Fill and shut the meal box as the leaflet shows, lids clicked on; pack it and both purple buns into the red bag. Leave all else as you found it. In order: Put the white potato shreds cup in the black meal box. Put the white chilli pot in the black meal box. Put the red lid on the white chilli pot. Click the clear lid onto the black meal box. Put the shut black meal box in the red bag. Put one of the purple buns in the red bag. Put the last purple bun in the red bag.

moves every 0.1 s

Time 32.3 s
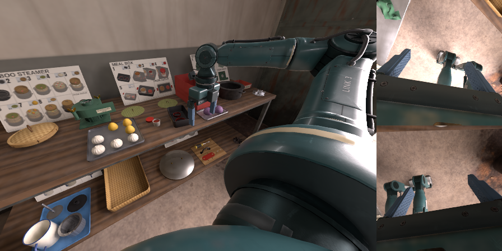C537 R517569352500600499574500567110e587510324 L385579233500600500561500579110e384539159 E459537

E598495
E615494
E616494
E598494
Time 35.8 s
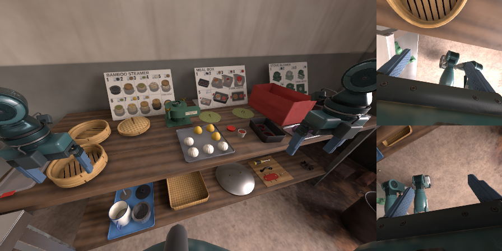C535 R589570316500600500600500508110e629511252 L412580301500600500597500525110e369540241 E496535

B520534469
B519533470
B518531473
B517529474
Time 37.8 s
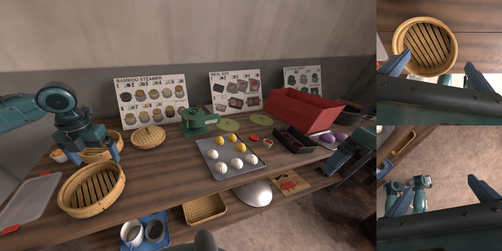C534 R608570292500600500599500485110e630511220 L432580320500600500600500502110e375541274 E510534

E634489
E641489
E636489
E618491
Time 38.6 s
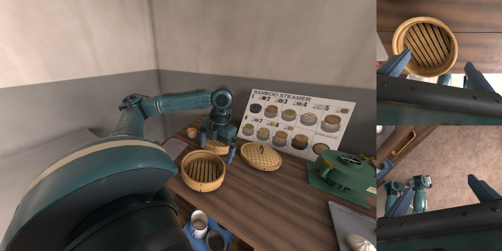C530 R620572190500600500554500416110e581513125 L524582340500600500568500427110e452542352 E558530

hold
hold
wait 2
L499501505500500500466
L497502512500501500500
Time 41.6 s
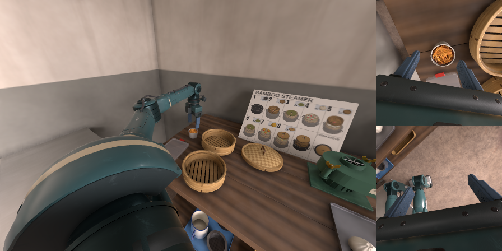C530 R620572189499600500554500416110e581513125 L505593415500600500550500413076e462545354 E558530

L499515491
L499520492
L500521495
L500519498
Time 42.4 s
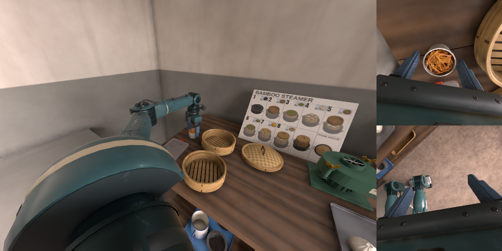C530 R620572189500600500554500416110e581513125 L505606412500600500550500413076e458548353 E558530

hold
hold
hold
L500500500500500500479
hold
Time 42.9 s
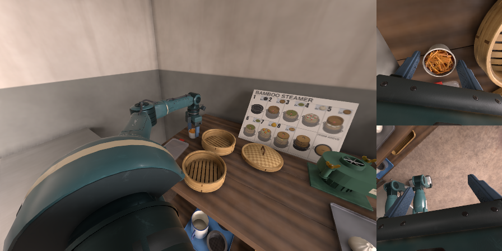C530 R620572189500600500554500416110e581513125 L505606412500600500550500413070e458548353 E558530

hold
hold
hold
hold
L500500500500500500496
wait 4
L500490500
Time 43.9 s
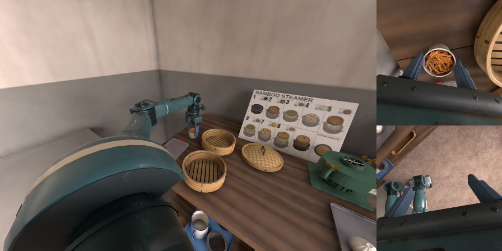C530 R620572189500600500554500416110e581513125 L505606412500600500550500413058e458548353 E558530

L500479500
L500467500
L500460500
L500465500
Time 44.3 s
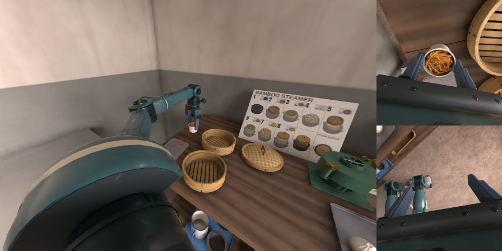C530 R620572189500600500554500416110e581513125 L505593412500600500550500413058e458545353 E558530

L500475500
L500488500
hold
hold
hold
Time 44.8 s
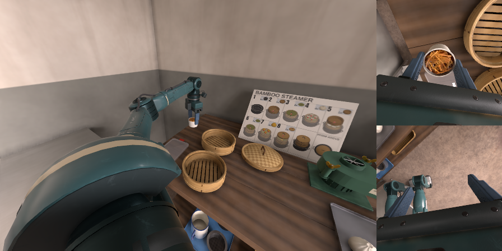C530 R620572189500600500554500416110e581513125 L505586412500600500550500413058e459544354 E558530

hold
hold
L501500500
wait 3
L503499495
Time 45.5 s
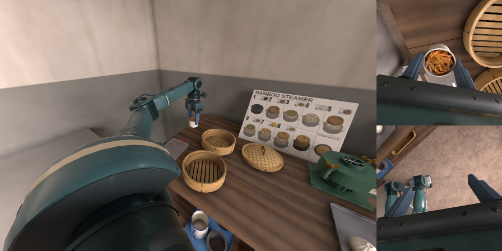C530 R620572189500600500554500416110e581513125 L505586412500600500550500413058e460544354 E558530

L508499489
L514499481500501500500e494498500
L519499473e493498499
L525499465e495499500
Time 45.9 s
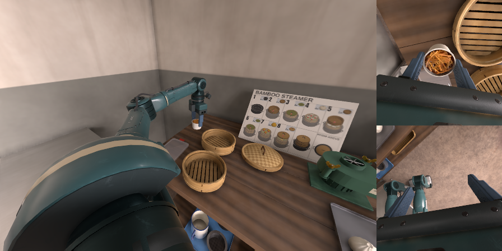C530 R620572189499600500554500416110e581513125 L511586404500600501549501413058e457543353 E558530

L530499459
L533498456499501500500
L533498455
L533498454
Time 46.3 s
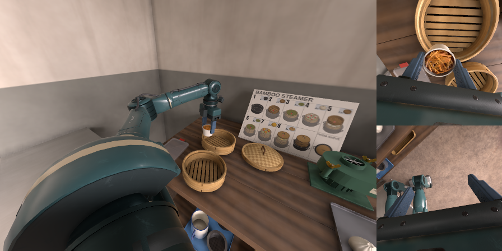C530 R620572189500600500554500416110e581513125 L525585385500600501549501413058e459543353 E558530

L533498455499501500500
L533499455
L533499455e524498503
L533498455
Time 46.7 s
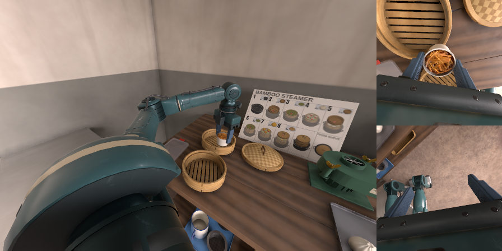C530 R620572189500600500554500416110e581513125 L538584368500600500548501412058e468544355 E558530

L533498455500501500500
L533499455
L533499455499501500500
L533499455
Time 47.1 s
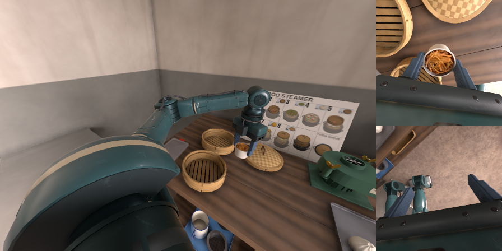C530 R620572189500600500554500416110e581513125 L555584346499600500547501412058e483544354 E558530

L532500456e538498493
L533500455500501499500e540497490
L533500455e541499487
L532500455500501500500e542498484
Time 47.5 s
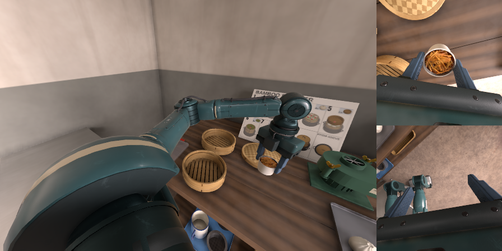C530 R620572189500600500554500416110e581513125 L570584326500600500546500411058e501544350 E558530

L532500455
L533500456
L533501456
L532502456500501499500
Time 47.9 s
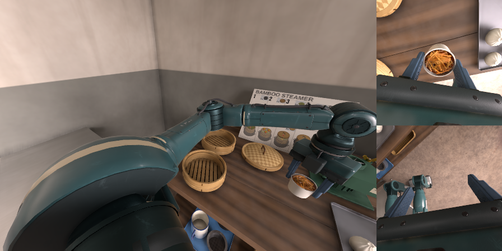C530 R620571189500600500554500416110e581513125 L585583306499600500545501411058e520543340 E558530

L531502457
L527501463500501500500
L523501469e523497474
L516501479e515496481
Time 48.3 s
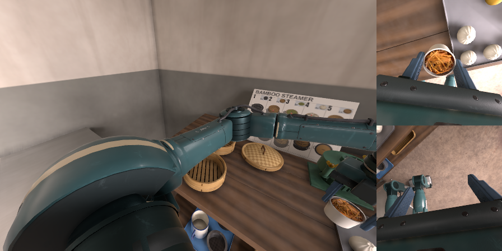C530 R620571189500600500554500416110e581513125 L597585290499600500544501410058e534543327 E558530

L510501487e508498489
L504500494
hold
hold
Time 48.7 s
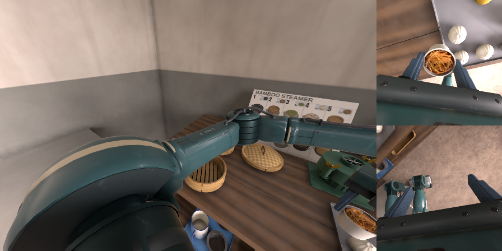C530 R620572189500600500554500416110e581513125 L600585286500600500544501410058e537542324 E558530

hold
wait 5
B502497499
B503493498
L501500500 B505490497
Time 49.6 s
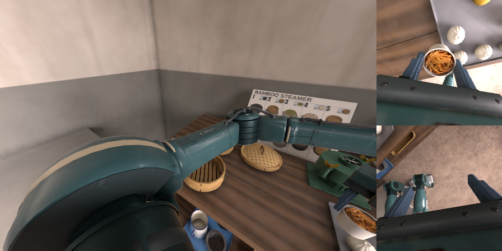C530 R620572189500600500554500416110e581513124 L600585286500600500544500410058e537542323 E558530

B506487496
B508484495
B509480494
B510478493
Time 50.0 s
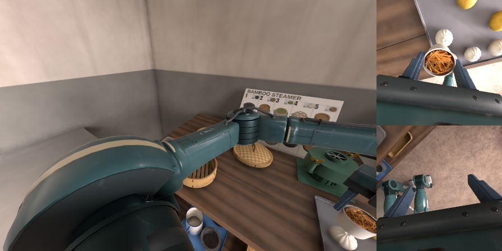C530 R620572189500600500554500416110e581513125 L600585287500600500544500410058e537542324 E558530

B512475492
B513472491
L500500500 B514470491
B515468490
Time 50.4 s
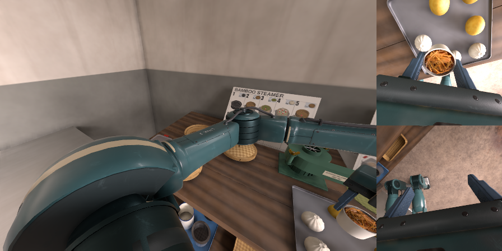C530 R620572189500600500554500416110e581513125 L600585287500600500544501410058e536542324 E558530

B515466489
B516465489
B517464489
B517463488
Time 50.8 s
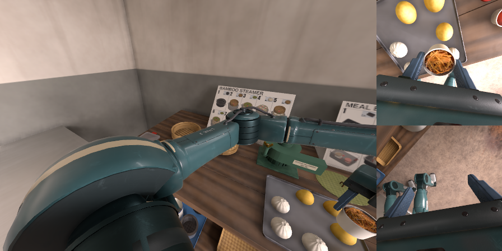C530 R620572189500600500554500416110e581513125 L600585287500600500544501410058e537542324 E558530

B517462488
B518462488
B518461488
B518461488
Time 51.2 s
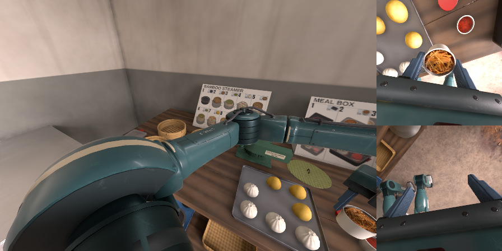C530 R620572189499600500554500416110e581513125 L600585287500600500544501410058e536542324 E558530

B517462489
B517464489
B517464489
B516465489
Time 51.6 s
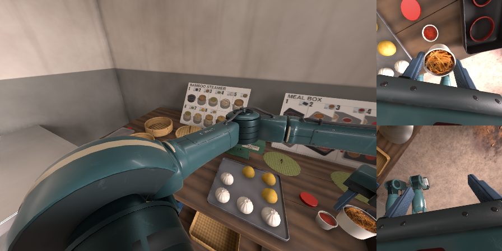C530 R620572189500600500554500416110e581513125 L600585287500600500544501410058e536542324 E558530

B515467490
B514470490
B513472491
B512473492
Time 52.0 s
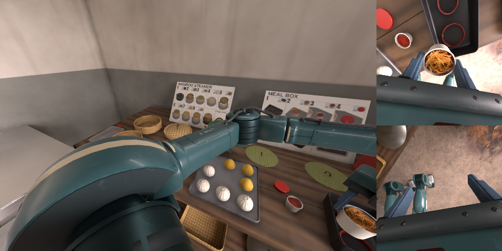C530 R620572189499600500554500416110e581513125 L600585287500600500544501410058e536542324 E558530

B511476493
B510479493
B509482494
B507485496
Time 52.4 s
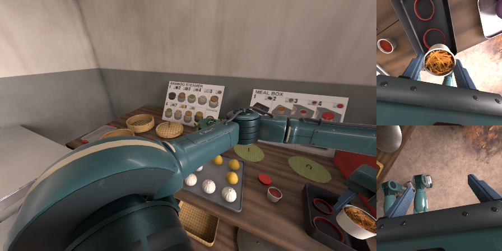C530 R620572189499600500554500416110e581513125 L600585287500600500544501410058e536542324 E558530

B505488497
B504492497
B502495498
hold
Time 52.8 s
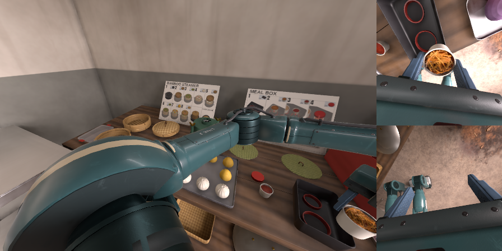C530 R620572189499600500554500416110e581513125 L600585287500600500544501410058e536542324 E558530

hold
hold
hold
hold
E497500
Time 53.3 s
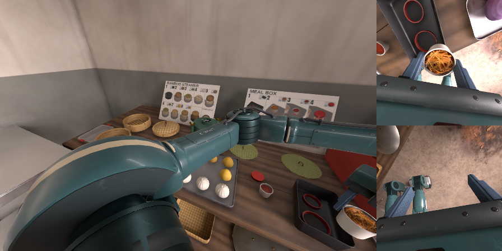C530 R620572189499600500554500416110e581513125 L600585287500600500544501410058e536542324 E558530

E480503
E452508
E418515
E388520
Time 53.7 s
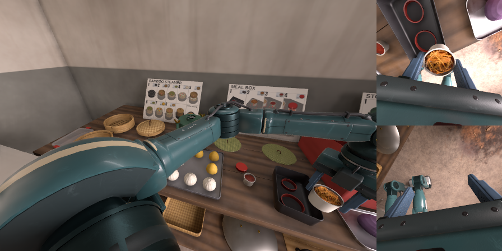C531 R625571210499600500567500426110e597512140 L588584303500600500559501419058e519542329 E549532

E369524
E364524
E372523
E394519
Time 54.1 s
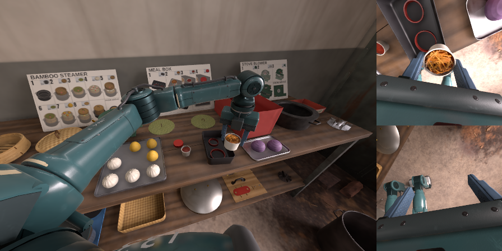C537 R614569281500600500597500475110e628510208 L532582339499600500593501464058e461539324 E516538

E428513
hold
hold
hold
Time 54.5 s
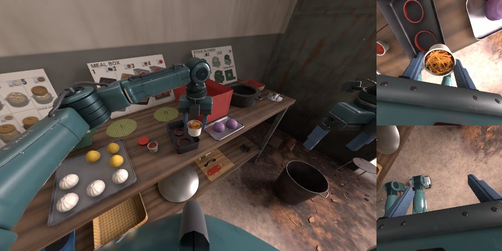C540 R597568308500600500600500499110e629509240 L504581344499600500599501488058e438538311 E501540

hold
hold
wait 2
L494501501
L488503501
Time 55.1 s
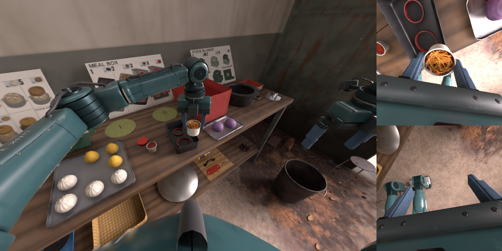C540 R597568308500600500600500499110e629509241 L503581344499600500599501488058e437538311 E501540

L481506502
L478509502
L483510501
L490508501
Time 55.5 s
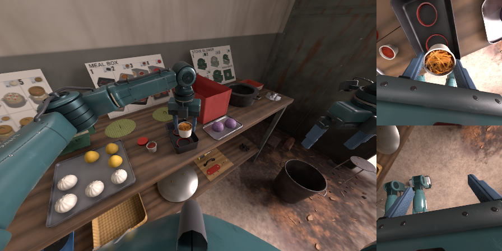C540 R597568308500600500600500499110e629509240 L494585345500600500599500488058e430541310 E501540

L496504500500500500500
L499502500
hold
hold
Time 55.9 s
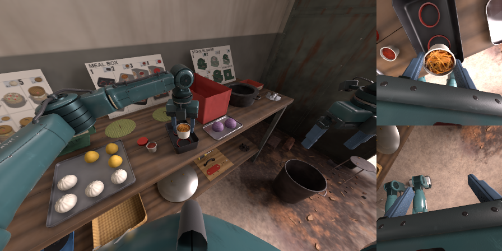C540 R597568308500600500600500499110e629509240 L493586345500600500599500488058e428542310 E501540

L500503500
L500508500
L500516500500500499500
L500521500
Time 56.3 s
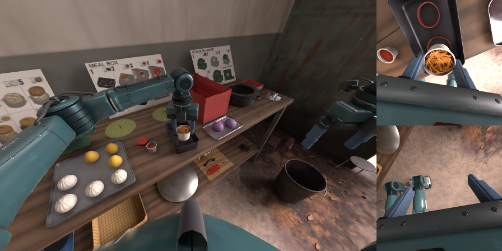C540 R597568308500600500600500499110e629509241 L493590345500600500599500488058e428544310 E501540

L500523500
L500521500
L500516500
L500511500
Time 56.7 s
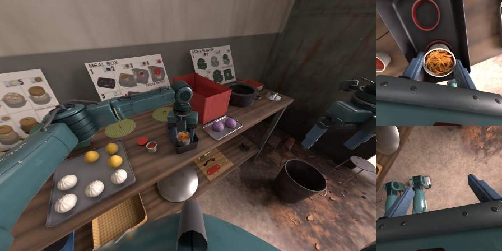C540 R597568308500600500600500499110e629509240 L493599345500600500599500488058e428549309 E501540

L500506500
L500504500
hold
hold
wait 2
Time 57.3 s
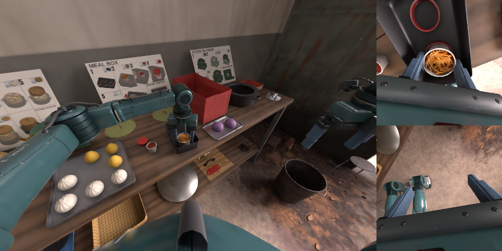C540 R597568308500600500600500499110e629509241 L493601345500600500599500488058e428550309 E501540

L500501500500500500514
L500501500500500500508
L500500500
hold
hold
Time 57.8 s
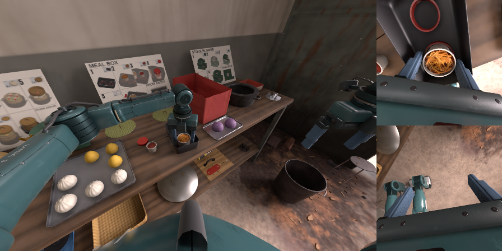C540 R597568308500600500600500499110e629509241 L493601345500600500599500488066e428550309 E501540

hold
L500496500
L500491500e500493501
L498485500e498489501
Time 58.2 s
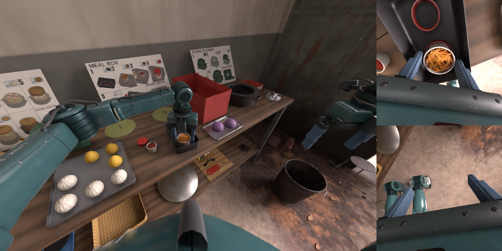C540 R597568308500600500600500499110e629509240 L493599345500600500599500488066e428548309 E501540

L495481499
L488479497
L480480496
L470484495
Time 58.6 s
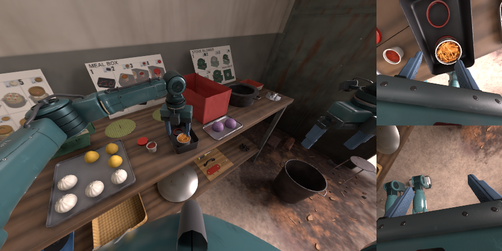C540 R597568308500600500600500499110e629509241 L486589344501600500599499488066e423544308 E501540

L462491493
L456496492
L454499492
L460500493e469498484
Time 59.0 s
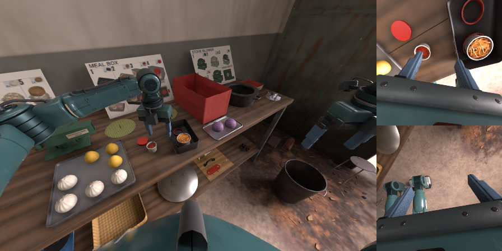C540 R597568308500600500600500499110e629509240 L470588340501600501599499488066e406544302 E501540

L468500494e474496485
L478500496
L486501497
L494501499
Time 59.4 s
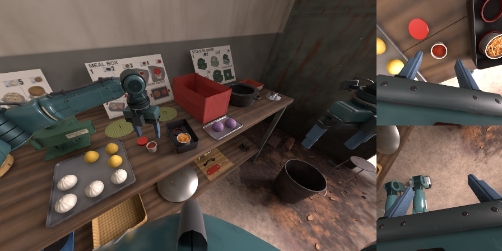C540 R597568308500600500600500499110e629509240 L459588338501600500599499488066e398543296 E501540

L498500500
L500500500
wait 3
L500504499500500501492
L501511498
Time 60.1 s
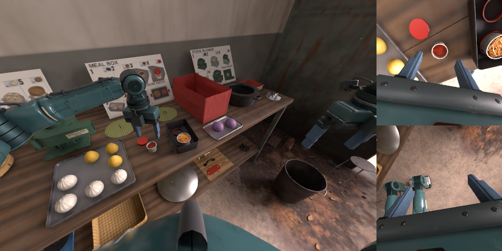C540 R597568308500600500600500499110e629509240 L459588338500600500599500488066e398543296 E501540

L501520498
L501526498
L501527499
L500523500
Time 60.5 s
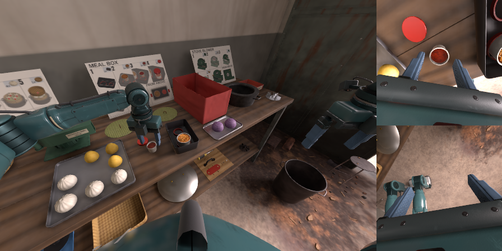C540 R597568308500600500600500499110e629509240 L459598337500600500599500488058e398548296 E501540

L500516500
L500508500
L500503500
hold
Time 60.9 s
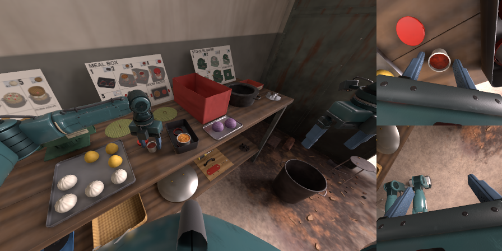C540 R597568308500600500600500499110e629509240 L459603337499600500599501488058e398550295 E501540

hold
hold
L500499500500500500479
hold
hold
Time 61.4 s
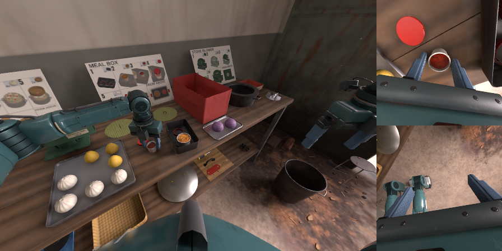C540 R597568308500600500600500499110e629509240 L459603337499600500599501488046e397550295 E501540

hold
hold
hold
L500500500500500500496
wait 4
L500491500
L500480500
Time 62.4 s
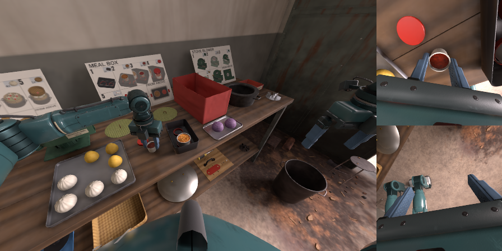C540 R597568308500600500600500499110e629509240 L459601337500600500599500488041e397550295 E501540

L500468500
L500462500
L500466500
L500476500e503486503
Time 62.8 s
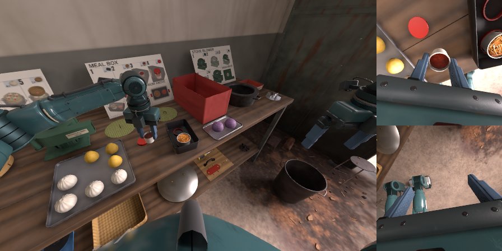C540 R597568308500600500600500499110e629509241 L459587337500600500599500488041e398544296 E501540

L500488500
L500496500
hold
hold
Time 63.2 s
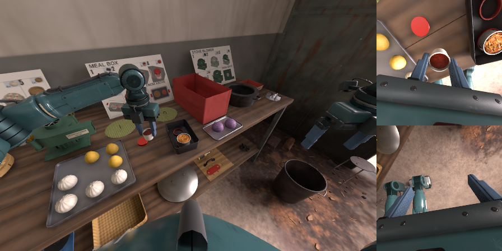C540 R597568308500600500600500499110e629509241 L459584337500600500599500488041e398542297 E501540

L504500503
L508500507
L513500513
L519500518
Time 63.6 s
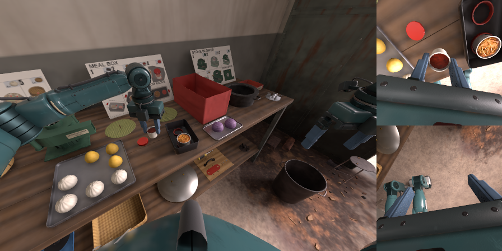C540 R597568308500600500600500499110e629509241 L464584341500600500599500489041e402542299 E501540

L526500524
L530500529
L532500531
L532501530
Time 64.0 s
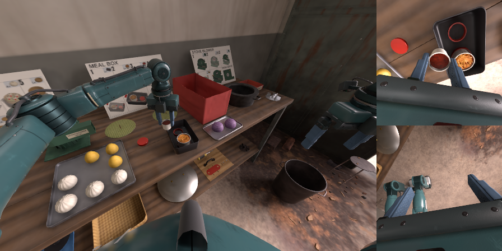C540 R597568308500600500600500499110e629509241 L477584354499600499599500488041e418541307 E501540

L528501525
L522500521
L515499515
L509500509
